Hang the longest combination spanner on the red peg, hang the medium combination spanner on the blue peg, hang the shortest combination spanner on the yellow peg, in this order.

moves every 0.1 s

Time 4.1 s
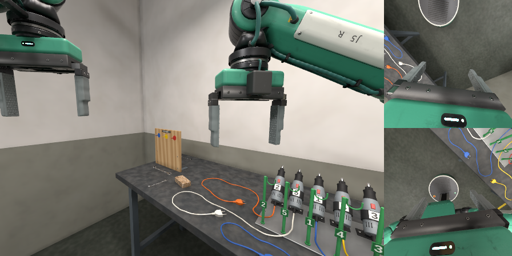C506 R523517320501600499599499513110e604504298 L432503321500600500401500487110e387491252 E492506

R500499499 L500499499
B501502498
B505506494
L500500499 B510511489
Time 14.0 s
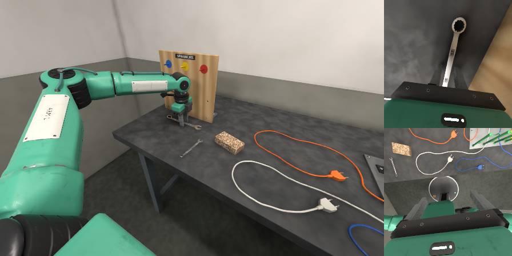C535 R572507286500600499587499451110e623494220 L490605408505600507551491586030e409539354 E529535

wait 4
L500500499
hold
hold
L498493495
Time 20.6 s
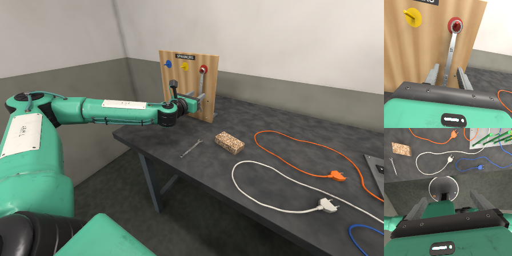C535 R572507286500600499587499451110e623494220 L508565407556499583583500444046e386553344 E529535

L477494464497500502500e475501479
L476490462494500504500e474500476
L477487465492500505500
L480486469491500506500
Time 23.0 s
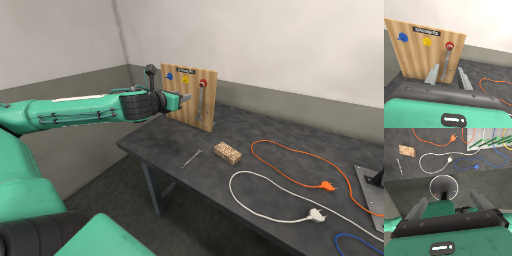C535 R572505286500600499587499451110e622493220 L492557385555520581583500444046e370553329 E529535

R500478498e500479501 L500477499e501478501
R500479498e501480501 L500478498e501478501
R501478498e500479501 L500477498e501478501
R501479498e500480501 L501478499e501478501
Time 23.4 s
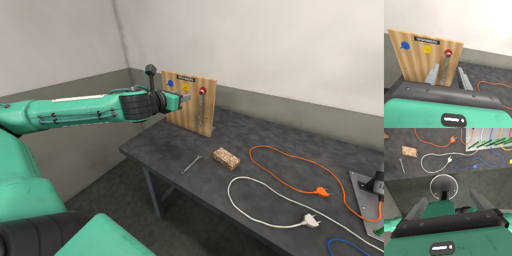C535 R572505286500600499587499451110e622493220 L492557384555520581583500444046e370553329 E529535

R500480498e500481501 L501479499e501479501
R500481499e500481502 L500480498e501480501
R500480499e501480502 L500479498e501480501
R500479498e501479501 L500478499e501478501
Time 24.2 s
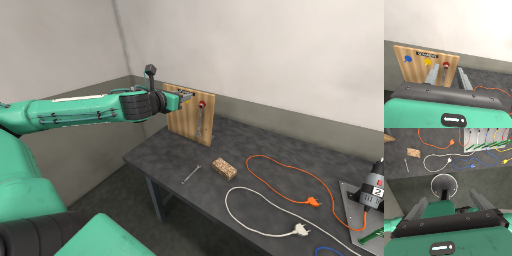C535 R572505286500600499587499451110e622493220 L492557385555520581583500444046e370553329 E529535

R500479498e500479501 L501478499e501478501
R501478498e500480502 L501478499e501478501
R501479498e501481502 L500479498e501479501
R500479498e500480502 L500478498e501479501
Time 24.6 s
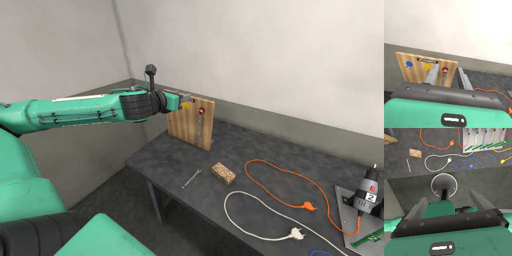C535 R572505286500600499587499451110e622493220 L492557385555520581583500444046e370553329 E529535

R500480498e500480501 L500478498e501479501
R500482498e501480501 L500481499e501480501
R501485498e503482500 L500485498e501481501
R501491498e502488500 L501490498e501487501
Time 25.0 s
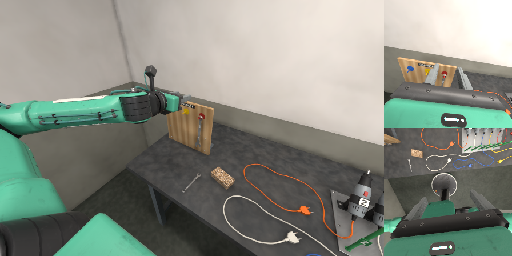C535 R572507286500600499587499451110e623494220 L492558385555520581583500444046e370554329 E529535

R501496498 Le500493501
hold
R500498499 L500498499
hold
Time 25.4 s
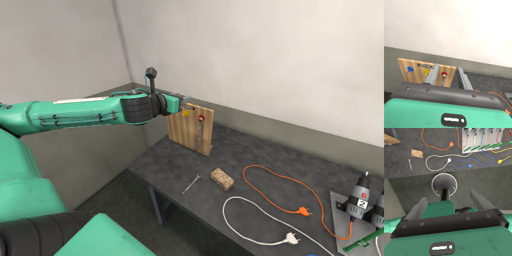C535 R572507286500600499587499451110e623494220 L492559385555520581583500444046e370553329 E529535

hold
hold
B502505495
B505514487
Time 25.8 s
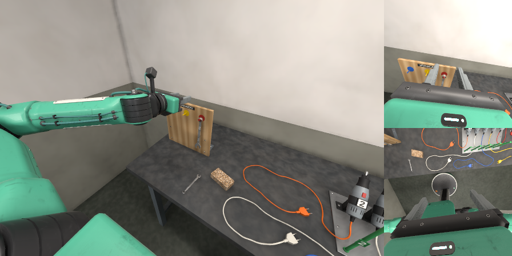C535 R572507286500600499587499451110e623494220 L492558385555520581583500444046e369554330 E529535

B509524478
B513533470
B517541462
B520548455
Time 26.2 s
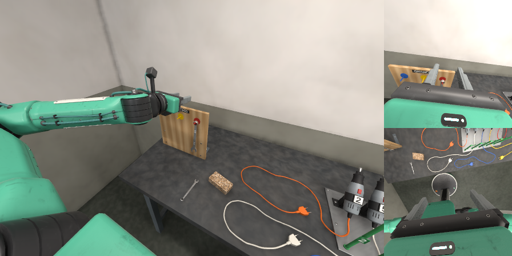C535 R572507287500600499587499451110e623494221 L492558385555520581583500444046e370553330 E529535

B522554449
B524559445
B526563441
B527565439
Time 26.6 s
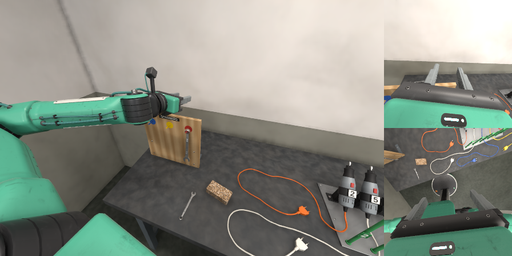C535 R572507286500600499587499451110e623494221 L492558385555520581583500444046e370553330 E529535

B528564439
B527563440
B526560443
B523557447
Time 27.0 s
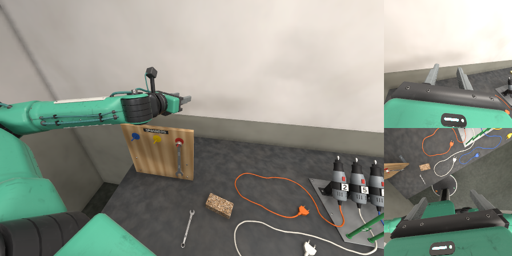C535 R573507286500600499587499451110e624494220 L493559385555520581583500444046e370553329 E529535

B520550453
B517543460
B514535467
B511527475
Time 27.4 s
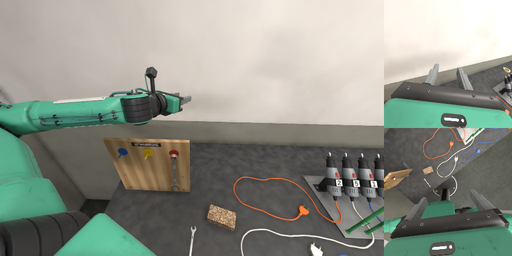C535 R573507286501600499587499451110e624494219 L493559384555520581583500444046e371553329 E529535

B507517484
hold
hold
hold
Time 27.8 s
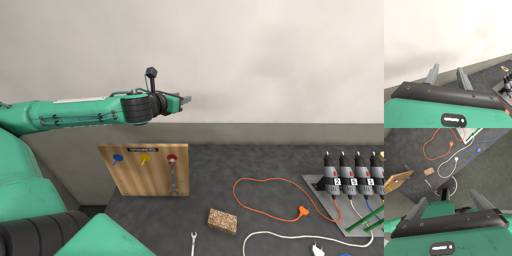C535 R573507286500600499587499451110e624494219 L493559384555520581583500444046e370553329 E529535

hold
hold
hold
hold
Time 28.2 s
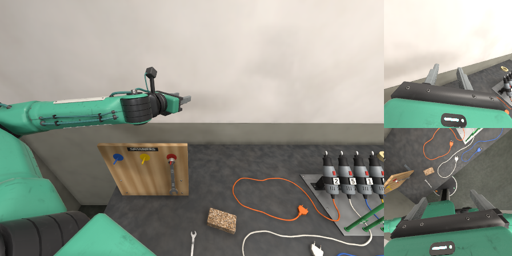C535 R572507286500600499587499451110e623494220 L492559385555520581583500444046e370553329 E529535

hold
hold
L496503501496497499500
L490510506490493498500
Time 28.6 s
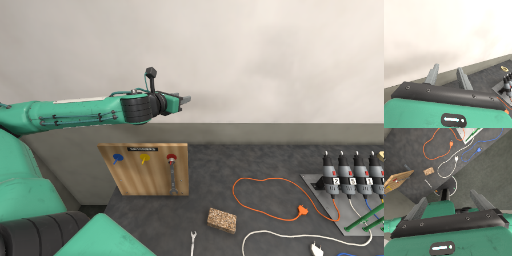C535 R572507286500600499587499451110e623494220 L492559385554521582584499445046e370553329 E529535

L484516511484491496500
R500500499 L480521514479489494500
L477524515477488493500
L475526515476486493500
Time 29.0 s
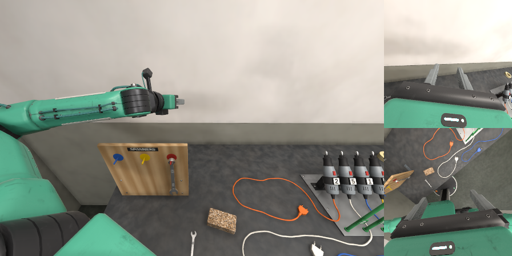C535 R572507286500600499587499451110e623494220 L484568391543541580590479462046e369554328 E529535

L476528514476485492500
L477529513477484492500
L478531512478482492500
L479532511479481492500
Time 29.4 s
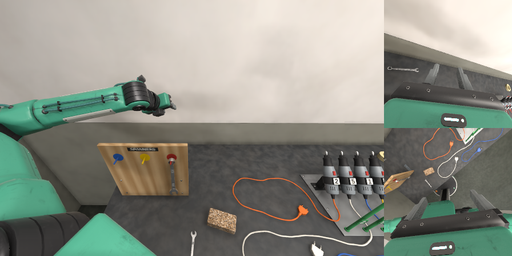C535 R572507286500600499587499451110e623494220 L474580397532562571592461494046e369555328 E529535

L480533510480480492500
L480534509480479492500e506495506
L481535508481478493500
L482535508482477493500
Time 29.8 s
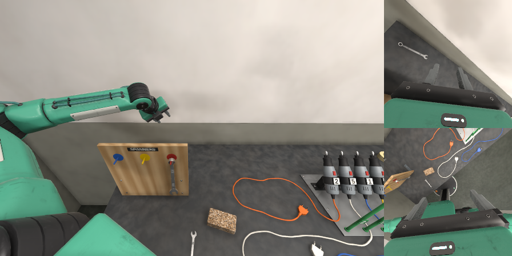C535 R572507286500600499587499451110e623494220 L466595402520579558583455533046e370555330 E529535

L482537507482476493500
L483536506483476494500
L483536506484475495500
L482536506484474495500
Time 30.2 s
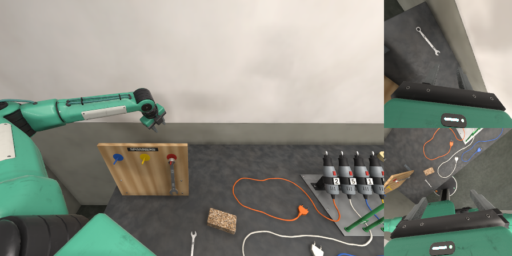C535 R572507286500600499587499451110e623494220 L458611406509591541560462570046e374555334 E529535

L483535506484474496500
L483535506484474496500e516497515
L484535506485474497500
L484535506486474498500
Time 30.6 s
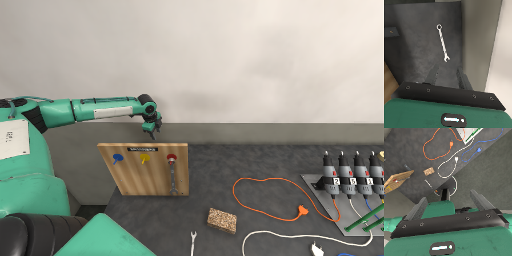C535 R572507286500600499587499451110e623494220 L451627409502598521526479594046e379555339 E529535

L484538505487476499500
L485539506488479499500
L489541506490485499500
L493541506493490500500e521508516
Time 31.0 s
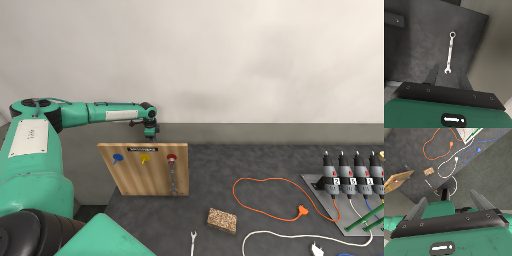C535 R572507286500600499587499451110e623494220 L445644413500600503496497600046e386558345 E529535

L497534504497495500500
L499523503
L500511500
hold
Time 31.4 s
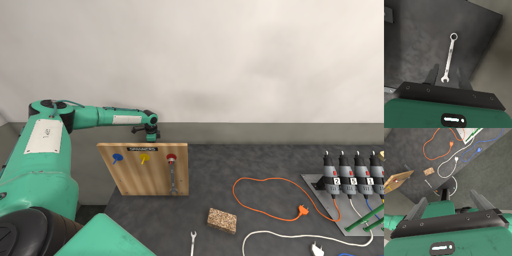C535 R572507286500600499587499451110e623494219 L444655414500600500491500600046e390560348 E529535

hold
L500498499
L500500499
L501506500
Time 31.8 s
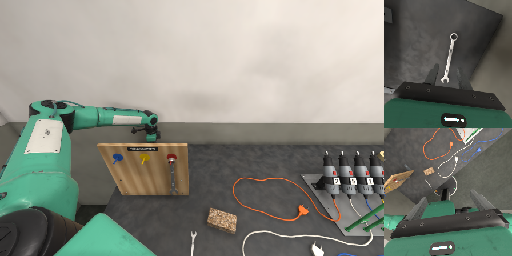C535 R572507286500600499587499451110e623494220 L444655414500600500491500600046e390561348 E529535

L501513500
L501520500
L501523500
L501519500
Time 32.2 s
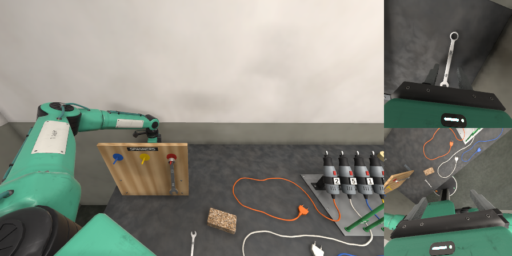C535 R572507286500600499587499451110e623494220 L445663415500600500492500600046e393564350 E529535

L500512499e505512503
L500505498
hold
hold
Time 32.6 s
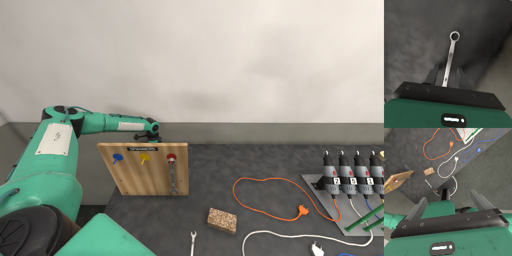C535 R572507286500600499587499451110e623494220 L445667415500600500491500600046e394566350 E529535

L500500499
L500500499500500500460
L500500499500500500460
L500500499500500501465
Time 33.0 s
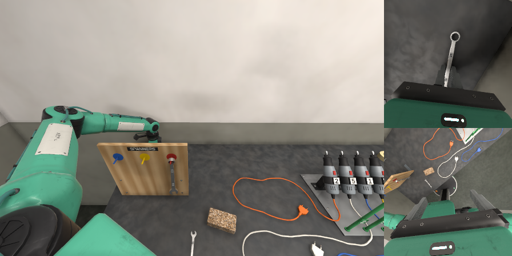C535 R572507286500600499587499451110e623494220 L445667415500600500491500600010e394567350 E529535

hold
hold
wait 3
L501491498
L501481496
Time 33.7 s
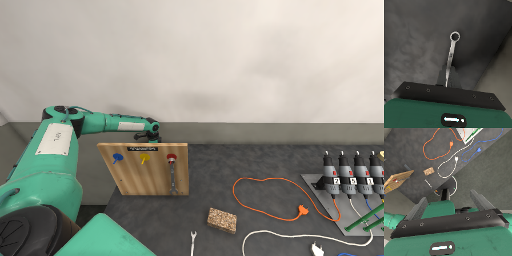C535 R572507286500600499587499451110e623494220 L445666415499600500491500600010e394566350 E529535

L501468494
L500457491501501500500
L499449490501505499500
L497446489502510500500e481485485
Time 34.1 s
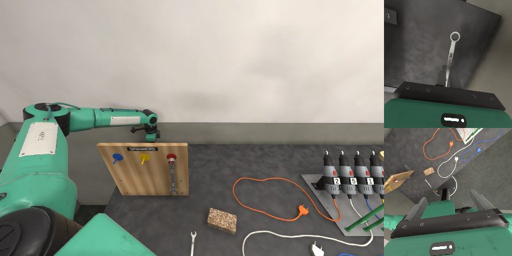C535 R572507286500600499587499451110e623494219 L444650412500600501495499600010e386562345 E529535

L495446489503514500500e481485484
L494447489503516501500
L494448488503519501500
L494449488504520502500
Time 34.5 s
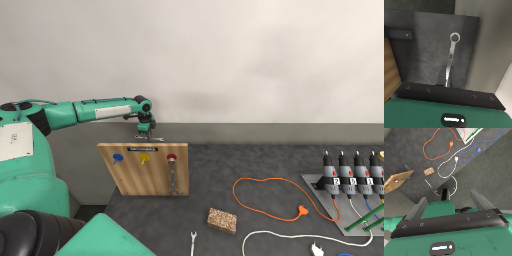C535 R572507286500600499587499451110e623494220 L442628408500600506518494598010e378557338 E529535

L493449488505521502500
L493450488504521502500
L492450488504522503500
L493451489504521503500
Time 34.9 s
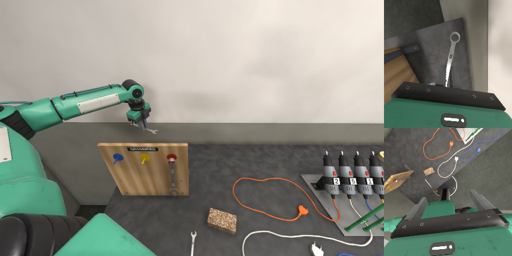C535 R572507286500600499587499451110e623494220 L438608403500599513547488587010e371557331 E529535

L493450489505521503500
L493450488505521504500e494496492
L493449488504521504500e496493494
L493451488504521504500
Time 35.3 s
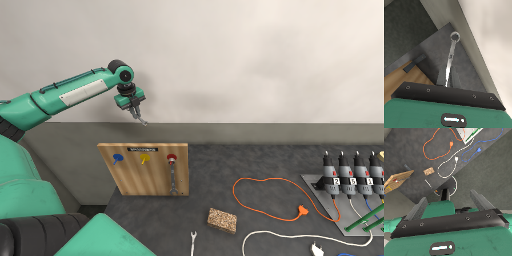C535 R572507286500600499587499451110e623494220 L435587399500598520572486568010e368556327 E529535

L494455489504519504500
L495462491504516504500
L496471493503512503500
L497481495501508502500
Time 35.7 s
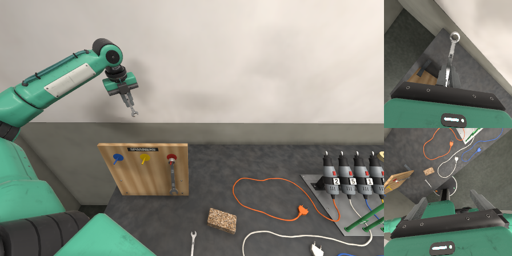C535 R572507286500600499587499451110e623494220 L433571396501597526587487547010e367555326 E529535

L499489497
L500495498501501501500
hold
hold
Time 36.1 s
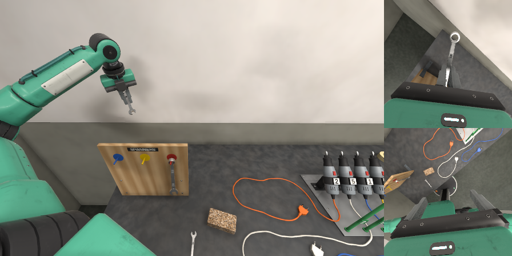C535 R572507286500600499587499451110e623494220 L432569395500596526589488544010e367555326 E529535

hold
hold
L501499498
hold
L501498498
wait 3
B497499501
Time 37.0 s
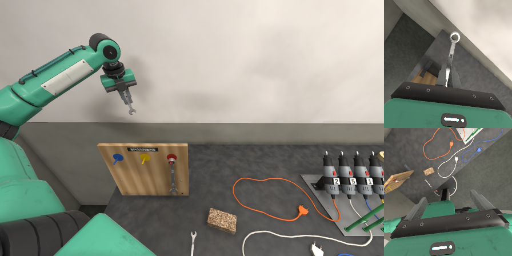C535 R572507286500600499587499451110e623494220 L432569395500596526589487544010e367555326 E529535

B490495504
B479490508
B468484512
L500495492 B458480515
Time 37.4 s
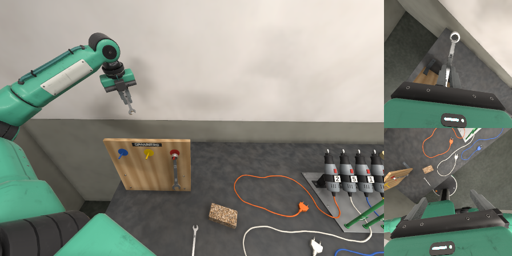C535 R572507285500600498587499451110e623494217 L432569394500597526589488544010e367555323 E529535

B450476518
B444473521
B441471522
B441470522
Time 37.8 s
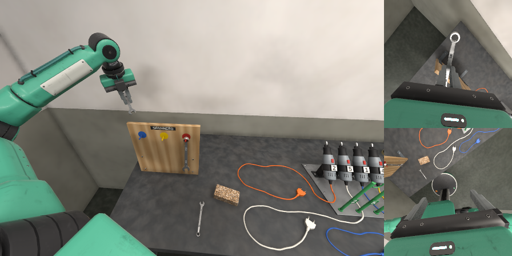C535 R572507286500600499587499451110e624494219 L432569395501596526589487544010e367555325 E529535

B442471522
B446473521
B451476518
B459480515
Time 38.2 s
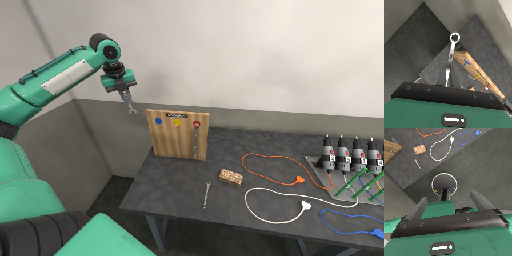C535 R572507286500600499587499451110e623494221 L432569396501596527589487544010e367555327 E529535

B468485512
B479490508
B491496504
L501500501499500500500
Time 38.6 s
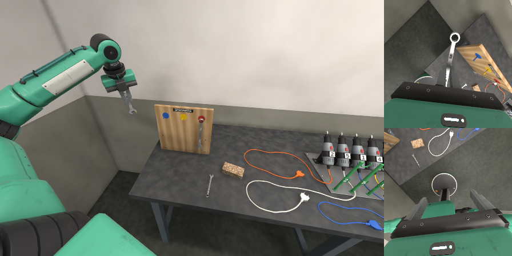C535 R573507287500600499587499451110e623494222 L433569396501596527589487544010e367555328 E529535

hold
hold
hold
hold
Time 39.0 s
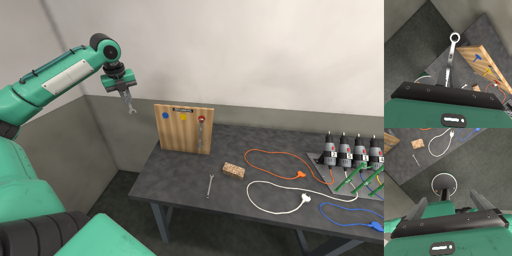C535 R572507286500600499587499451110e623494219 L432569395501597525589488544010e367554325 E529535

hold
hold
hold
hold
